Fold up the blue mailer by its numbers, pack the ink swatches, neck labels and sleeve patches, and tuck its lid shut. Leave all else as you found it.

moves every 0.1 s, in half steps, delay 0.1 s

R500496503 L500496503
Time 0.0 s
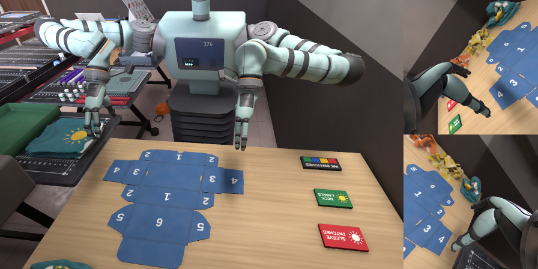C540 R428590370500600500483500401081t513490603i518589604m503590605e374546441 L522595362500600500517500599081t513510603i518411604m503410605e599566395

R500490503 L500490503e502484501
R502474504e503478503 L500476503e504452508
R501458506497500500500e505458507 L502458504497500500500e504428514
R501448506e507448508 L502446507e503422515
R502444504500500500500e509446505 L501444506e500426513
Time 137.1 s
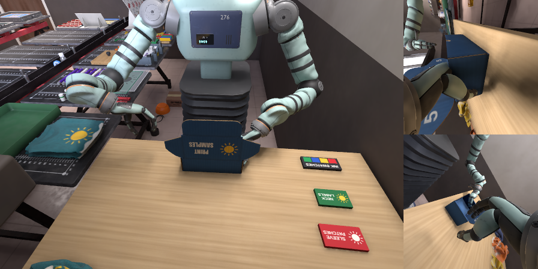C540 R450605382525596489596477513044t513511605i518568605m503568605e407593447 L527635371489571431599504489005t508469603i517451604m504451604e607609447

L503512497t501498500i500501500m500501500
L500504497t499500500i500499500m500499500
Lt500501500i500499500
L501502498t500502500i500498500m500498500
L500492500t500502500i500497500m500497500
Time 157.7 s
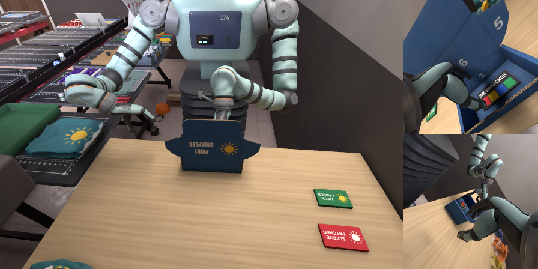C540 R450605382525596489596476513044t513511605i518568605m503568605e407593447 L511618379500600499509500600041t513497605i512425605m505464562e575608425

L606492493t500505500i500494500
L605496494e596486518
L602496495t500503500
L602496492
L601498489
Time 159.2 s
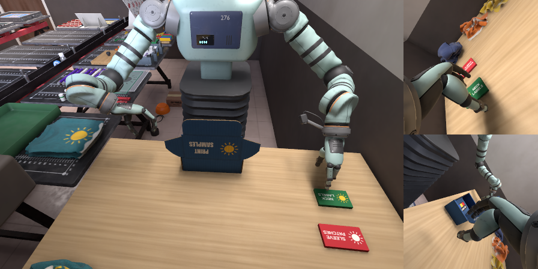C540 R450605382525596489596477512044t513511605i518568605m503568605e407593447 L583624346500600500512500599049t513503605i512418605m505464562e622591434

L536508462
L518504481
hold
hold
L497496503500500500500
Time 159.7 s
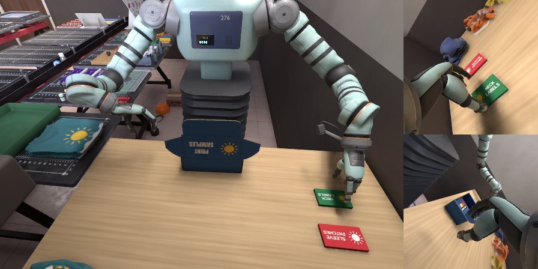C540 R450605382525596489596477513044t513511605i518568605m503568605e407593447 L590626339501600499513500599049t513503605i512418605m505464562e621589430

hold
L499502502
L499528502
L497554503502500501500
L497552503
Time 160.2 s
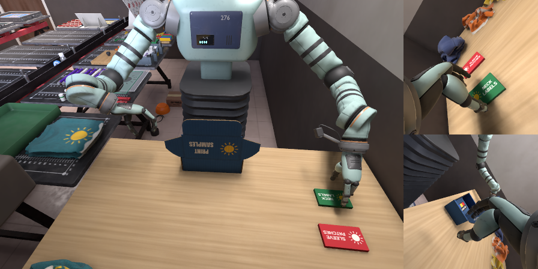C540 R450605382525596489596477513044t513511605i518568605m503568605e407593447 L590631339500600500513500599049t513503605i512418605m505464562e620590430

L499536502
L499518502
hold
hold
L500496503t500498500i500503500
Lt500495500i500505500
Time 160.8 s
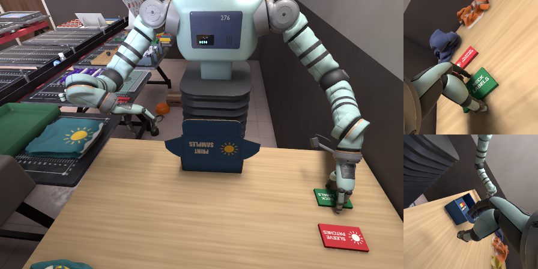C540 R450605382525596489596477513044t513511605i518568605m503568605e407593447 L590638339500600500513500599049t513503605i512419605m505464562e618593431

Li500505500
Lt500496500i500505500
Lt500496500i500505500
Lt500496500i500505500
Li500505500
Lt500497500i500505500
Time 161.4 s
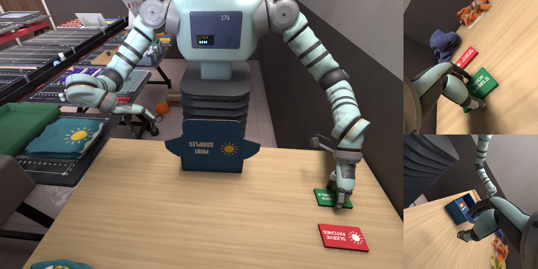C540 R450605382525596489596477513044t513511605i518568605m503568605e407593447 L590638339500600500513500599037t513495605i512428605m505464562e618593431

Lt500497500i500505500
Li501504500
Lt500493500i501508500m500500498
Lt500488499i501512499m500500497
L500494503
L500478503t501487499i501514499m500500497
L499460502
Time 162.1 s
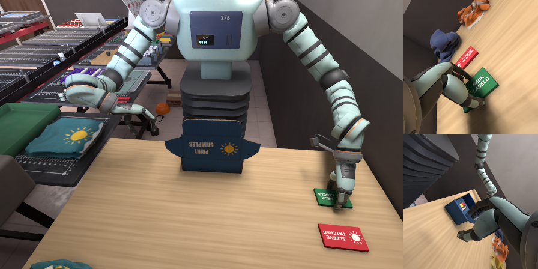C540 R450605382525596489596477513044t513511605i518568605m503568605e407593447 L590638339500600500513500599033t513493604i513430605m505464560e618593431

L490452502m500500497
L482450503
L478450502
L479454504m500500498
L486472504
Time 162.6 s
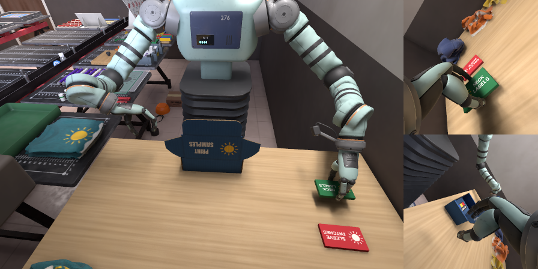C540 R450605382525596489596477513044t513511605i518568605m503568605e407593447 L586626339500600500513500599033t513493604i513431606m505464556e620589429

hold
Lm500499498
L502496501
L497494507
L476490540
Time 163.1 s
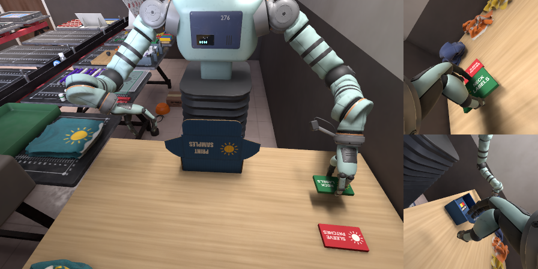C540 R450605382525596489596477513044t513511605i518568605m503568605e407593447 L585623339500600500513500599033t513493604i513431606m505463553e620589428

L451486574
L441484589
L442484592
L443484590e499522530
L440486588e491524524
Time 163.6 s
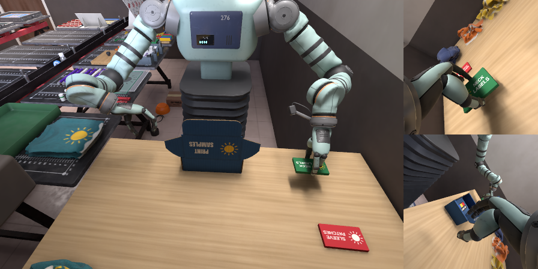C540 R450605382525596489596477513044t513511605i518568605m503568605e407593447 L573620357500600500513500599033t513493604i513431606m505463553e623592436

L432488581
L421488570502498501500
L410490548500496500500
L399494527500494500500
L395498516
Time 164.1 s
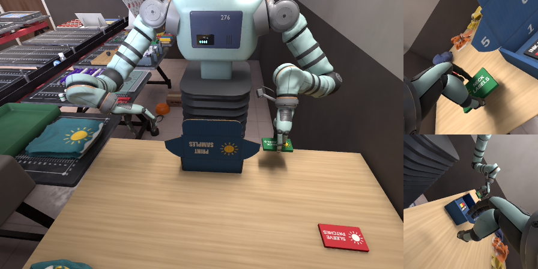C540 R450605382525596489596477513044t513511605i518568605m503568605e407593447 L553617376500600499511501599033t513493604i513431606m505463553e615599437

L394498510
L394498510
L394498510
L397498510
L400500510e412500478
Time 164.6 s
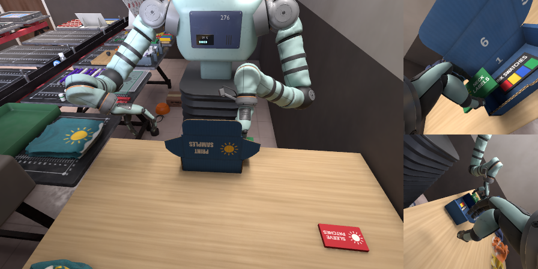C540 R450605382525596489596477513044t513511605i518568605m503568605e407593447 L523618379500600500510500600033t513493604i513431606m505463553e587607427

L418498509e432494479
L444498506e458488479
L473498504e484490485
Le498494493
hold
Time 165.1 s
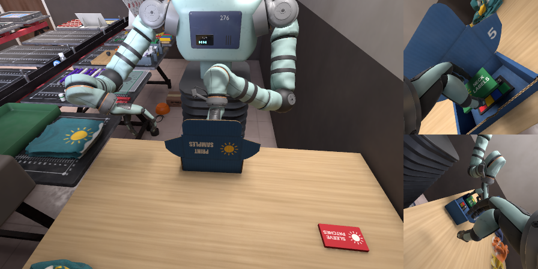C540 R450605382525596489596477513044t513511605i518568605m503568605e407593447 L503618380501600500510500600033t513493604i513431606m505463553e571606422

hold
L503526503
L504554501
L504562501500498503500
L504558501e523498500
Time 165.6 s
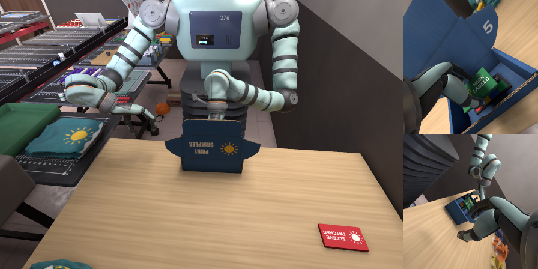C540 R450605382525596489596477513044t513511605i518568605m503568605e407593447 L504624380500600500510500600033t513493604i513431606m505463553e574606422

L504542501e515496497
L503522503500500500500t501490500i501510499e507498498
L502508504t500497500i500503500
Lt500501500i500499500
Lt500501500i500499500
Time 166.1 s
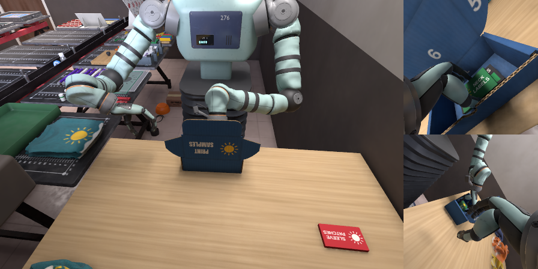C540 R450605382525596489596477513044t513511605i518568605m503568605e407593447 L504635380500600500509500600034t513493605i513431605m505463553e578606423

Lt500502500i500499500
Lt500502500i500498500
Lt500505500i500494500m500500501
Li500493500m500501505
Lt500503500i500495500m500501506
Lm500501506
Lm500500505
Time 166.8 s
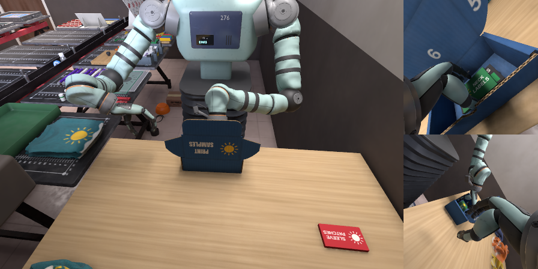C540 R450605382525596489596477513044t513511605i518568605m503568605e407593447 L504635380499600500509500600044t513499605i512422606m505464557e578606423

hold
hold
L502454501
L507416501
L530420501e500498497
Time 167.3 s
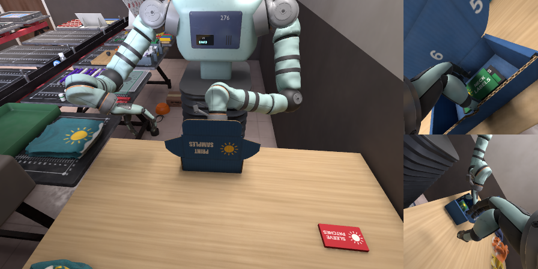C540 R450605382525596489596477513044t513511605i518568605m503568605e407593447 L504631380499600500509500600045t513500605i512422606m505464562e577606423

L558440498
L581466495
L595488494t500504500i500496500
L599496495e590488516
L599496495e595480520
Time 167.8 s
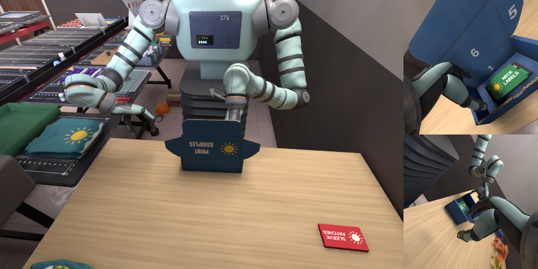C540 R450605382525596489596477513044t513511605i518568605m503568605e407593447 L521618379499600500509500600046t513501605i512420606m505464562e587606425

L599496495e592476525
L597496494e590472531
L595498487
L590500475
L570504451
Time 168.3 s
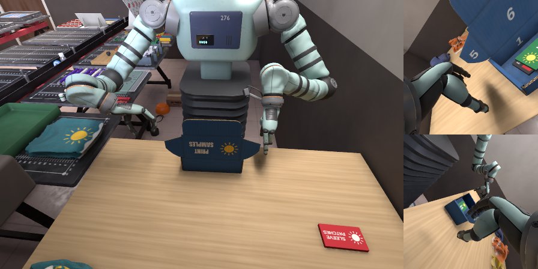C540 R450605382525596489596477513044t513511605i518568605m503568605e407594447 L548618377499600500509500600051t513504605i512417606m505464562e612599433

L552508426498502499500
L542510416
L537508412
L537508412500502500500
L539510413
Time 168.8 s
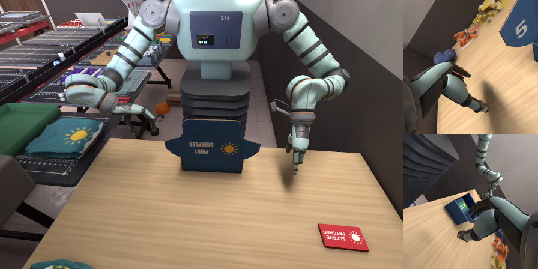C540 R450605382525596489596477512044t513511605i518568605m503568605e407593447 L563620357499600500510500599051t513504605i512417606m505464562e618592431

L538510415
L536510414498502499500
L536510414
L536510414
L535510412
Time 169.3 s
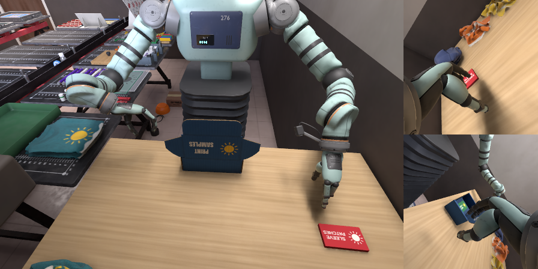C540 R450605382525596489596477512044t513511605i518568605m503568605e407594447 L574624332499600501512499599051t513504605i512417606m505464562e613587420

L534508417498502499500
L527506434
L518504453
L506502477
hold
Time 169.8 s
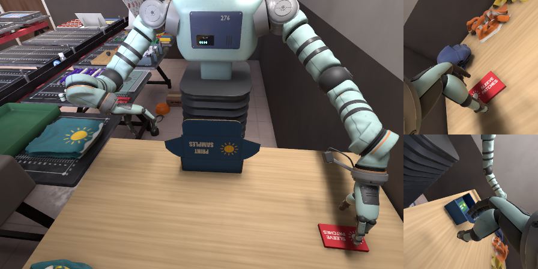C540 R450605382525596489596477513044t513511605i518568605m503568605e407594447 L583626312499600501513499599051t513504605i512417606m505464562e602580407

hold
hold
hold
hold
hold
L496496505
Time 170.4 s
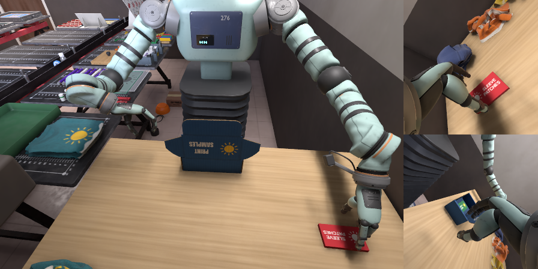C540 R450605382525596489596477513044t513511605i518568605m503568605e407594447 L583627311500600500513500599051t513504605i512417606m505464562e601579406

hold
hold
hold
L500524500499502502500
L498548499
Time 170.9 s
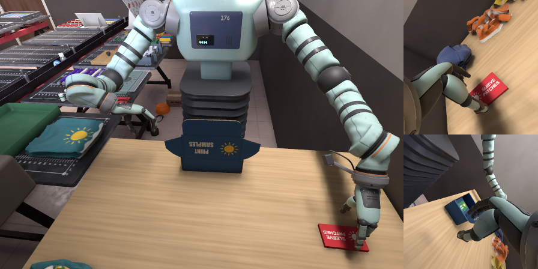C540 R450605382525596489596477513044t513511605i518568605m503568605e407594447 L583627311500600500513500599051t513504605i512417606m505464562e601580406

L500548500
L500534503498500499500
L500516503
hold
hold
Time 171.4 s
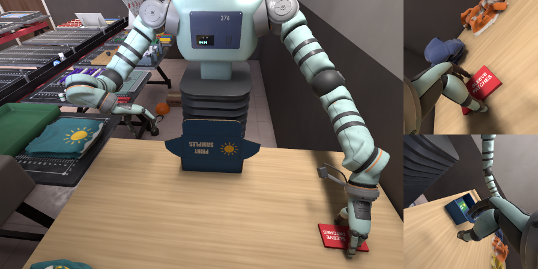C540 R450605382525596489596477513044t513511605i518568605m503568605e407594447 L583638310500600499514501599051t513504605i512417606m505464562e596582406

Lt500497500i500502500
Lt500495500i500504500
Li500504500
Lt500496500i500503500
Lt500496500i500504500
Lt500496500
Lt500496500i500503500
Lt500497500i500503500
Lt500497500i500503500
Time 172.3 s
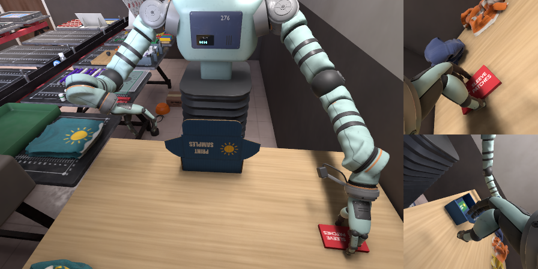C540 R450605382525596489596477513044t513511605i518568605m503568605e407594447 L583638311500600499514501599037t513495605i512426606m505464562e596582406

Lt500501500i501500500
Lt500496500i500504500m500500499
Lt500491500i500509500m500500497
L499494504t501488500i501512500
L499478504m500500497
L497460503t501488499i501512499m500500497
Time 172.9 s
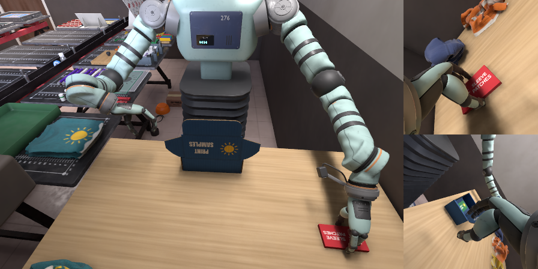C540 R450605382525596489596477513044t513511605i518568605m503568605e407594447 L583637311500600500514500599035t513493605i513428606m505464559e597582406

L492452504
L483450505t500488499m500500497
L478450505
L478454505
L486470504m500500498
